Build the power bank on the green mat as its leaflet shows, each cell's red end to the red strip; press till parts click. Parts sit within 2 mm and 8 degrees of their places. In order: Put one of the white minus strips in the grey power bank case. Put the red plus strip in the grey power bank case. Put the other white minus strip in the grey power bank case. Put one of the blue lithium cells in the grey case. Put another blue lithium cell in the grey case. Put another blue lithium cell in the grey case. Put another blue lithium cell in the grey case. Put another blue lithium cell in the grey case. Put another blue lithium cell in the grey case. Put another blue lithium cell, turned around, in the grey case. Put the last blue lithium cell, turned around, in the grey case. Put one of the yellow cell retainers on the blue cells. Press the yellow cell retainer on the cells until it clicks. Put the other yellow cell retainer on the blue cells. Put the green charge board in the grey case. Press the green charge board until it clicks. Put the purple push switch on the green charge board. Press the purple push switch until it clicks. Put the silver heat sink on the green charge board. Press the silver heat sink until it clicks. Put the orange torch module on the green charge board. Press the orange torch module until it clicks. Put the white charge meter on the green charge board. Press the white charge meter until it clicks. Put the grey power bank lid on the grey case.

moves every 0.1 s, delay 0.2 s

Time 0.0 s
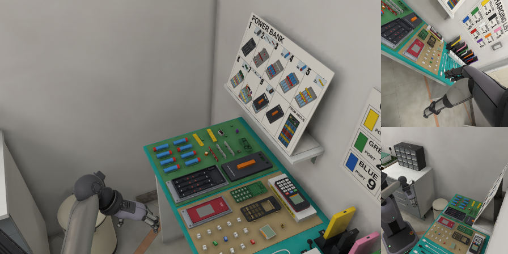C542 R463711383500600500600500503081t513490603i518589604m503590605r489590602e429701315

hold
R500499500
R500496500e500497500
R500492500e500493500
R499488500e500488500
R499485500e500484499
R500481500e500480499
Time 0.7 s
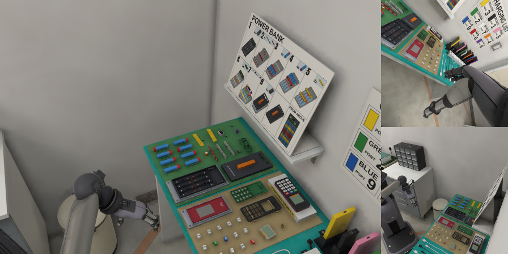C542 R463708383500600500600500503081t513490603i518589604m503590605r489590602e429699316

R500477500e500477500
R500474500e499476501
R500471500e498476503
R500470500e497476504
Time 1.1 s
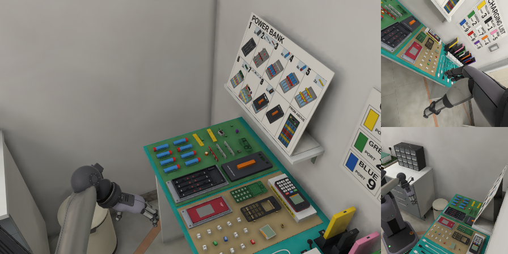C542 R463700383500600500600500503081t513490603i518589604m503590605r489590602e428691316

R500472500e499476502
R499476501e500476500
R500477500e501476499
R500476500e500476500
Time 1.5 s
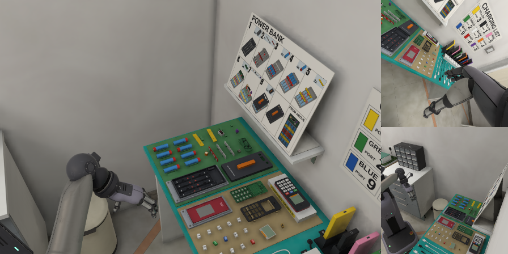C542 R463689383500600500600500503081t513490603i518589604m503590605r489590602e428682317

R500475500e500476501
R500476500e500476500
R500475500e500476500
R500476500e500476500
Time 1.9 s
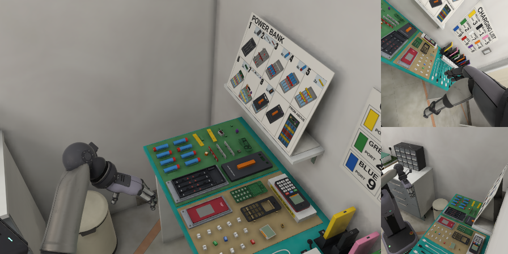C542 R463682383500600500600500503081t513490603i518589604m503590605r489590602e428674317

R500476500e500476500
R499477500e500476500
R500476500e500476500
R500476500e501476500
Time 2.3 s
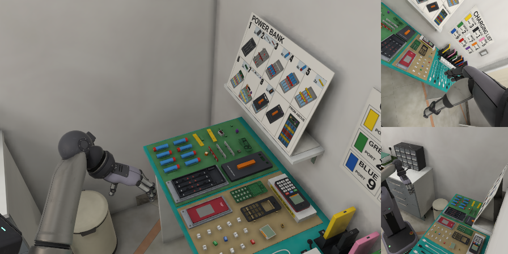C542 R463673383500600500600500503081t513490603i518589604m503590605r489590602e428665317

R500475500e500475501
R499475500e500475500
R499475500e500475500
R500476500e500475500
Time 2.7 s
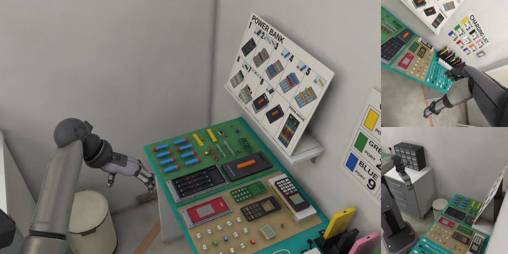C542 R463664383500600500600500503081t513490603i518589604m503590605r489590602e428656317

R500476500e500476500
R500476500e500476500
R500476500e501476500
R500475500e500476501
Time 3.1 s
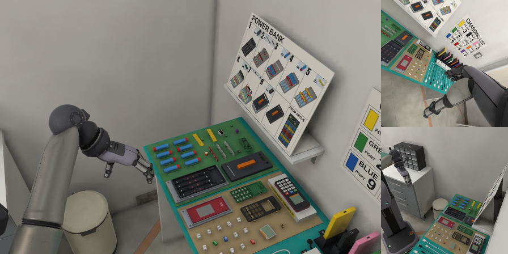C542 R463655383500600500600500503081t513490603i518589604m503590605r489590602e428647316

R500475500e500476500
R499476500e500476500
R499476500e500476500
R500476500e500476500
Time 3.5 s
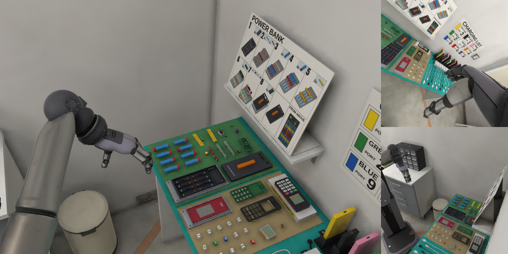C542 R463646383500600500600500503081t513490603i518589604m503590605r489590602e428639317

R500476500e500476500
R500476501e500476500
R500476500e500475500
R500476500e501475500
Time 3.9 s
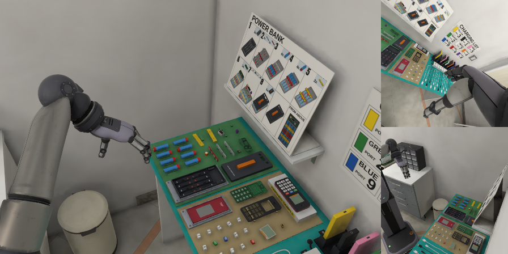C542 R463638383500600500600500503081t513490603i518589604m503590605r489590602e428630316

R500475500e501475499
R500474500e500475500
R500474500e499475501
R499475500e499476500
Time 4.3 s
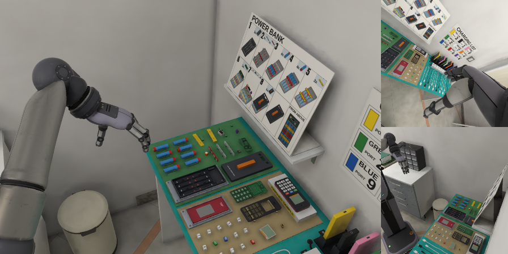C542 R463629383500600500600500503081t513490603i518589604m503590605r489590602e428621316

R499477500e500476500
R499477500e501476499
R500478500e502476498
R500481500e503475497
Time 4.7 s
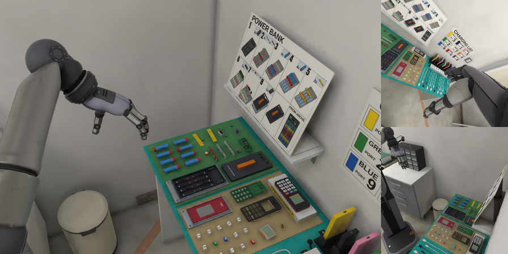C542 R463620383500600500600500503081t513490603i518589604m503590605r489590602e428612316

R500485500e503480497
R500489500e502486498
R500492500e500493500
hold
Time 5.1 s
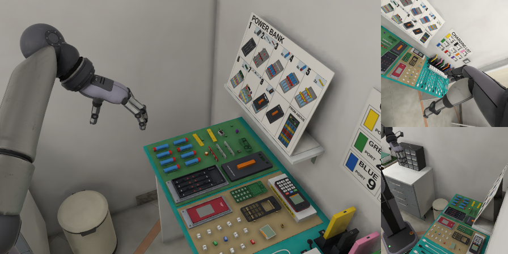C542 R463615383500600500600500503081t513490603i518589604m503590605r489590602e429605315

hold
hold
hold
B502501504
B507504513
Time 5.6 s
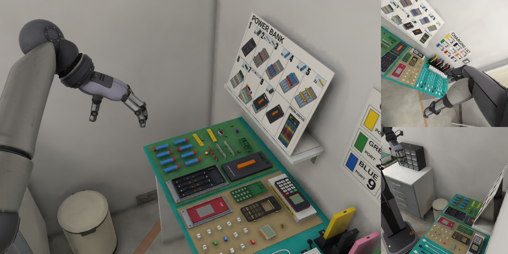C542 R463614383500600500600500503081t513490603i518589604m503590605r489590602e429604315

B514508523
B520511533
B525514543
B530518551
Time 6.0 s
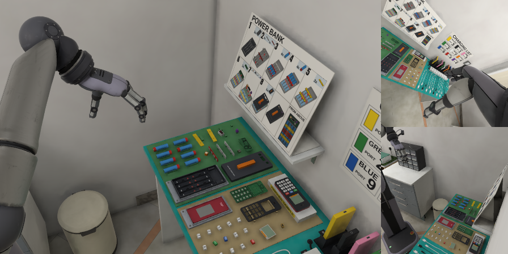C542 R464613389500600500600500508081t513490603i518589604m503590605r489590602e435604322

B534521559
B538523566
B541524571
B543526574
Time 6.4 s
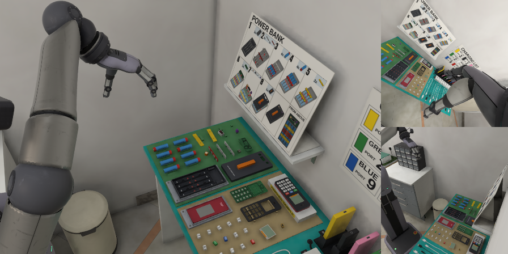C542 R466613412500600500597500524081t513490603i518589604m503590605r489590602e450604342

B544527577
B544528578
B544528578
B543527576
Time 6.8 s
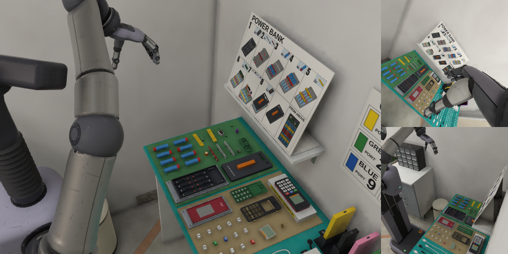C542 R464614444500600500589500546081t513490603i518589604m503590605r489590602e463604372

B541526573
B539524568
B536521562
B532519555
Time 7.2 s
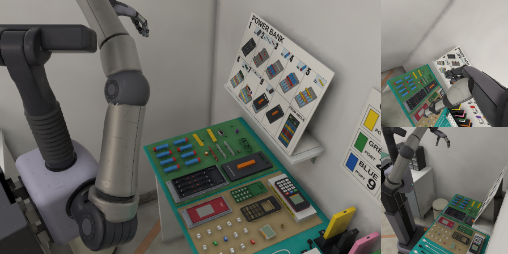C542 R452614477500600500574500567081t513490603i518589604m503590605r489590602e469604403

B527516547
B522513538
B516509528
B510506518
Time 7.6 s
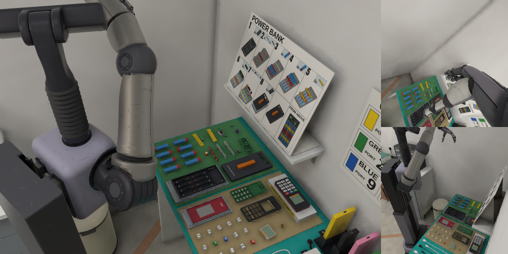C542 R442614493500600500565500576081t513490603i518589604m503590605r489590602e469604423

B504502508
hold
R500499497
hold
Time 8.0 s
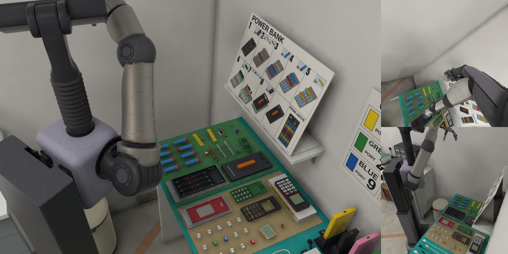C542 R438614498500600500561500579081t513490603i518589604m503590605r489590602e469604428

hold
hold
hold
hold
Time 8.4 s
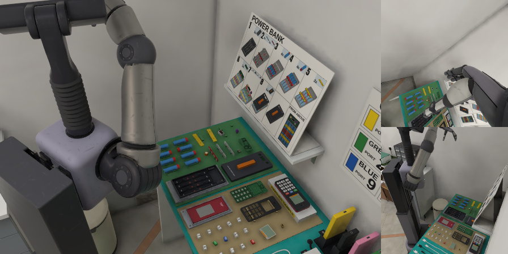C542 R438614497500600500561500579081t513490603i518589604m503590605r489590602e469604428

hold
Rr500499500
Ri501500500r500485501
Ri502500500m501500500r501459492
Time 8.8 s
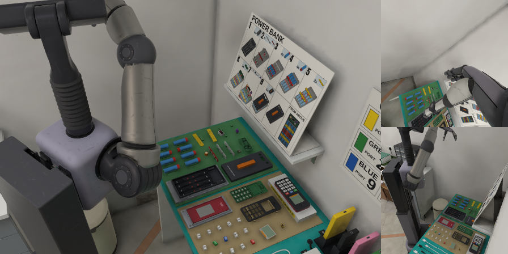C542 R438614497500600500561500579081t513490603i518589604m503590605r489589602e469604428

Rm502500500r502447467
Rr502462457
Rr502483465
hold
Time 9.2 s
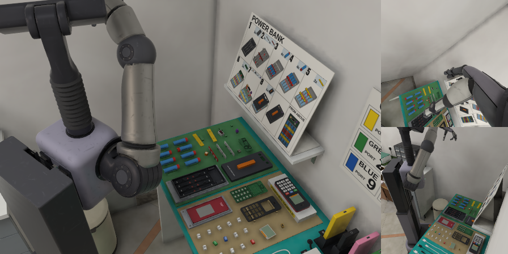C542 R438614497500600500561500579081t513490603i520589604m505590605r491534567e469604428

Rr500499494
R501501500t500503501i500495501m500497500r500501496
R505508500500501500500t500511501i500486501m500488500
R512517500500502500500t500511501i500486501m500488500
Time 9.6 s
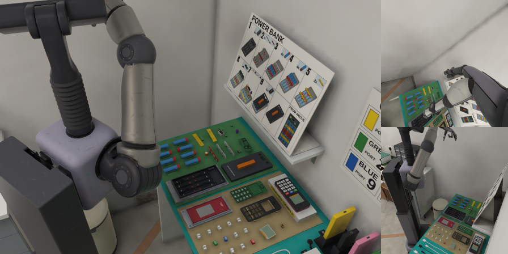C542 R438614497500600500561500579081t513491604i520586605m505588605r492534557e469604428

R522530500500503500500t500513500i500489500m500488500r500500499
R530542501500504500500t500510500i500489500m500488500
R536549501500505500500t500512500i500489500m500488500
R537552501500506500500t500514500i500489500m500488500
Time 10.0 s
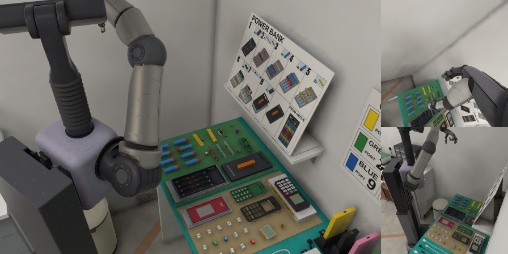C542 R445623498500600500564500577056t513504605i520571606m505574605r492534556e479605427

R536552500500506500500t500512500i500488500m500488500
R535552500500506500500t500510500i500494500m500488500
R536552500500506500500t500509500i500494500m500495500
R536552501499506500500t500503500i500496500m500495500
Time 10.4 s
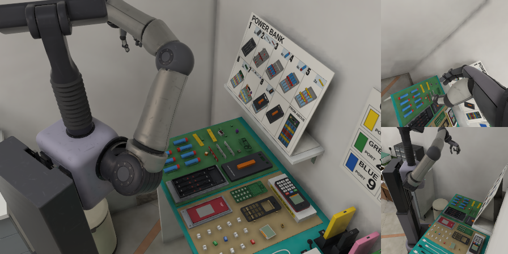C542 R458642498500600501569499572027t513518605i520558606m505559606r492534555e494609426

R536553501499505500500t500502500i500498500m500499500
R536553501500505500500t500506499i500496499m500495499
R536552500500506500500t500502500i500499500m500499500
R536552500500506500500
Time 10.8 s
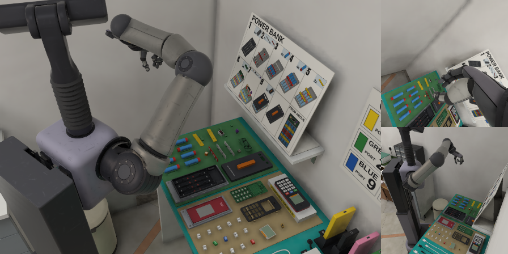C542 R471662499500600500574500567019t513523605i520554606m505555605r492534555e504615425

R536552500500506500500
R536552500500505500500
R536552500500505500500
R536552501500506500500
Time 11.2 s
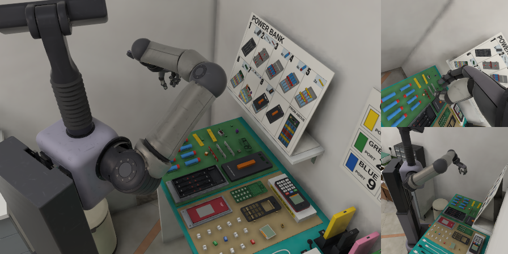C542 R485681499500600500579500562017t513525605i520554606m505554605r492534555e512623425

R535552501500506500500
R535552501500506499500
R536552500500506499500e514529503
R536552500500506500500
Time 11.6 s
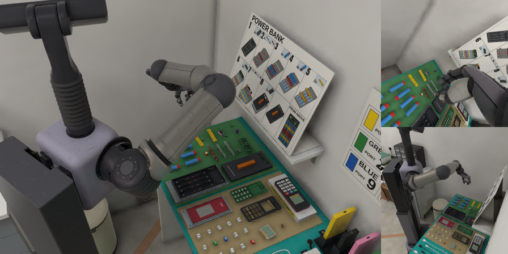C542 R500702499500600500584500555017t513525605i520554606m505554605r492534555e518631425

R536552500500505500500
R536552500501505500500
R536552500501506499500
R535552501500506499500
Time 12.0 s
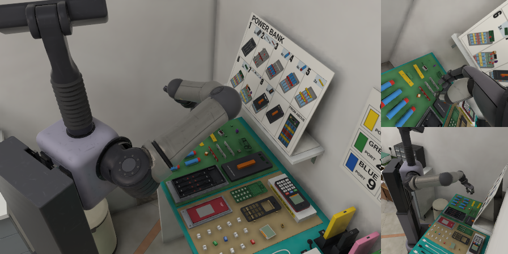C542 R513722499500600500587501549017t513525605i520554606m505554605r492534555e522642426

R535552501500506500500
R534551501500505500500
R530546500501505500500
R523540500501504499500
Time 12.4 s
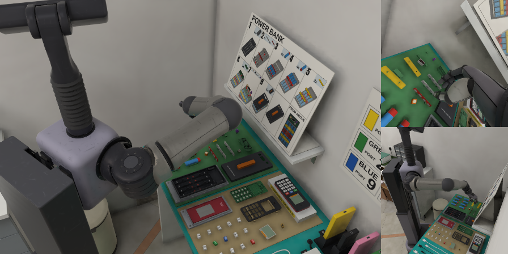C542 R526741500499600499590501543017t513525605i520554606m505554605r492534555e523653429

R514534500
R506528500e497521503
R501518499e498514502
Re500507499
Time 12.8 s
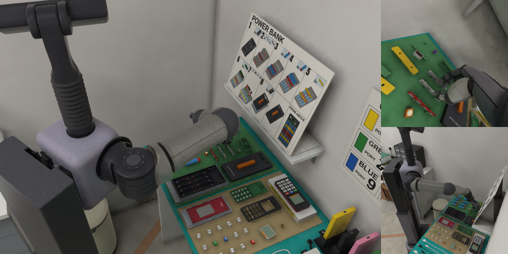C542 R532753500500600500592500540017t513525605i520554606m505554605r492534555e522663431

hold
R499499500
hold
R499500500t500504500i500495500m500496500
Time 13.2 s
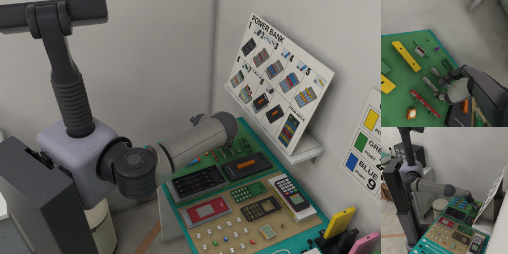C542 R532754500500600500592500540017t513525605i520554606m505554605r492534555e522665431

R499505500t500505500i500494500m500495500
R499510500t500505500i500493500m500494500
R499509501t500505500i500493500m500494500
R499505500t500505500i500493500m500494500
Rt500505500m500494500
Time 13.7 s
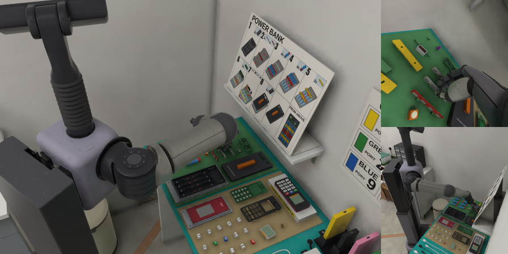C542 R532757500500600500592500540003t513530605i520546606m505547606r492534555e521666432

Rt500506500
Rt500506497i499495498m500498498
Rt501513494i498493497m500496496r500500498
Rt502518491i497490496m499493495
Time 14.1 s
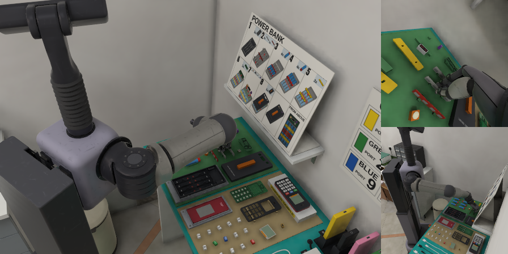C542 R532757500500600500592500540000t513532605i520542606m505544605r492534555e521667432

Ri498492497r500500497
Rt502518493m499495498
R498498499r500500498
R498491499r500500498
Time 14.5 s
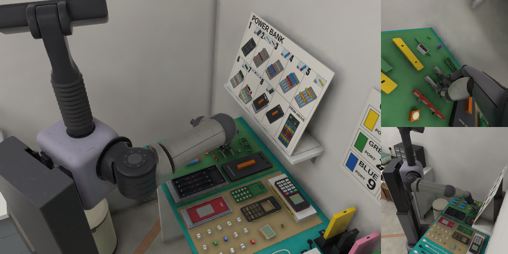C542 R532758500500600500592500540000t513533604i520542605m505542604r492534552e521667432

R495482496
R486476486r500500498
R475476474500499499500
R466482463r500500498
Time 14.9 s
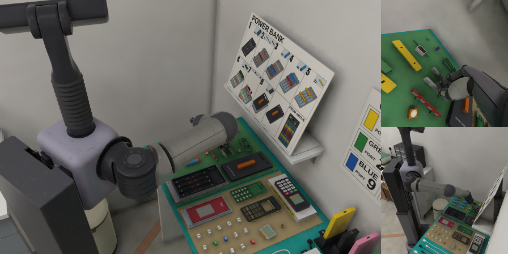C542 R529752497500600500592500540000t512533604i520541605m504543605r492534550e523663430

R461488458500500498500e509486486
R459494456501500498500e508493487
R458497456r500501499
R458499456501500498500
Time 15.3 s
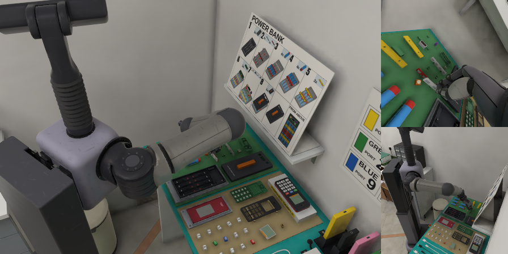C542 R517748484502600501591497540000t512533604i520541605m504543605r492534549e526657425

R458499456
R458500456500500498500
R459500456r499501499e497510506
R460501457500501498500e496517509
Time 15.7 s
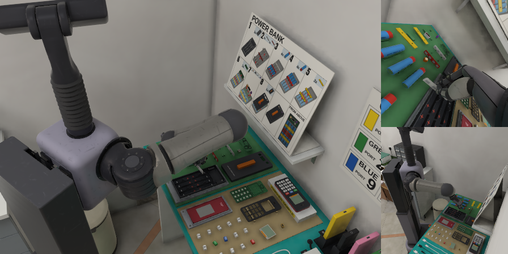C542 R503748468504600502591495541000t512533604i520541605m504543605r492535548e526657424

R462502460
R470506468500500499500
R478508478
R488507487
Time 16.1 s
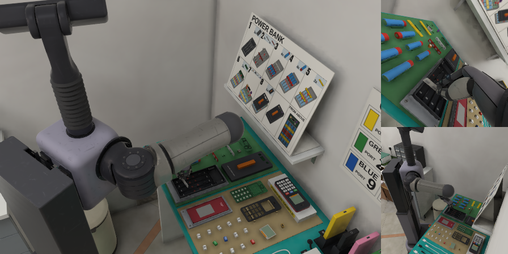C542 R489749453506600503591493540000t512533604i520541605m504543605r491536547e524663428

hold
hold
R499500500
hold
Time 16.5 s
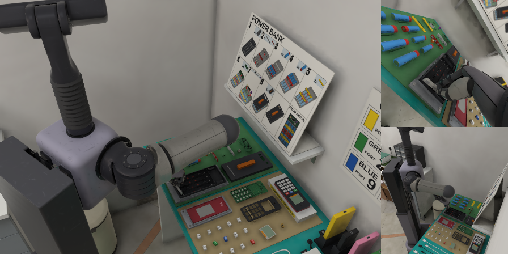C542 R487750450506600503591493540000t512533604i520541605m504543605r491536547e523666430

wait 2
R500500501499504500500
R501500502498511500500
R502502502497514500500
R501503502498510500500
R500505501t504518492
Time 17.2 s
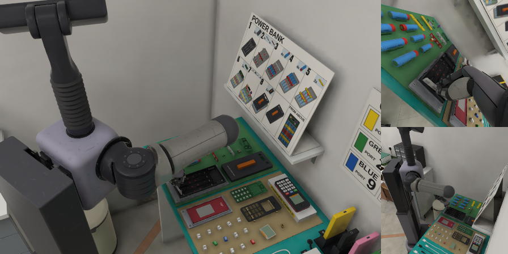C542 R487751451506600501594494533000t512533604i520541605m504543605r491536547e522667430

R499506500
R499506500
R499506500i497492496m500493496
R499505500
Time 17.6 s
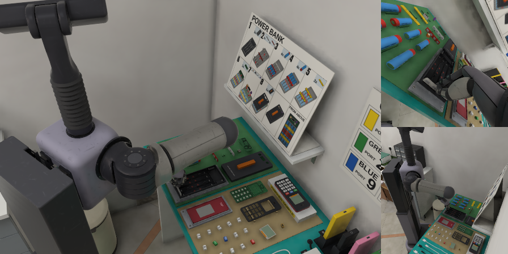C542 R487753451506600499596494527000t513533604i520541605m505544605r491536547e522669430

hold
hold
hold
hold
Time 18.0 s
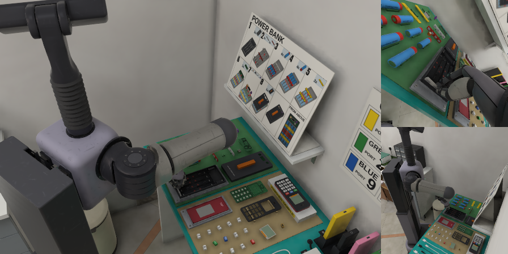C542 R487754451506600499596494527000t513534604i521542605m505544605r491536547e521670430

hold
R499500501
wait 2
Rt502509497i498495498m500496498
Rt500501500i500499500m500499500
Rt500499500i500501500m500501500
Rt500498500i500503500m500503500
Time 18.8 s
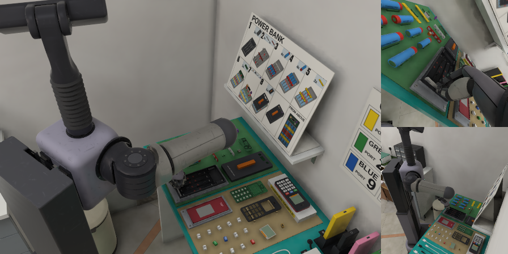C542 R487754451506600499596494527000t512533604i521543606m505544605r491536547e521670431

Rt500497499i501506500m500504499
Rt501493500i501510500m500508500r500499502
Rt501493500i500509500m500507500r500499504
Rt500495501i499506500r501498505
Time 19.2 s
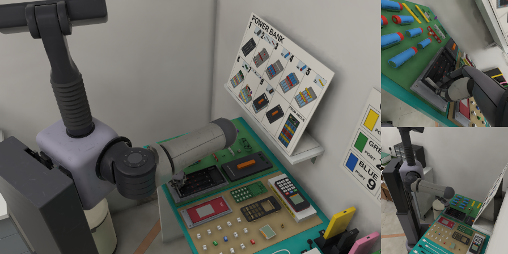C542 R487754451506600499596494527004t512530604i521546605m505547605r491536547e521670431

Rt500498500r501499505
Ri499501500m500501500r500499504
Rr500500503
hold
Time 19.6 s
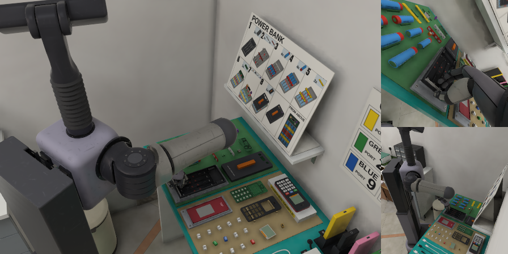C542 R487754451506600499596494527017t513524604i520554605m505554605r492534553e521670431

R499499500r500500501
R499498500
R499493501
R500484501
R507481509
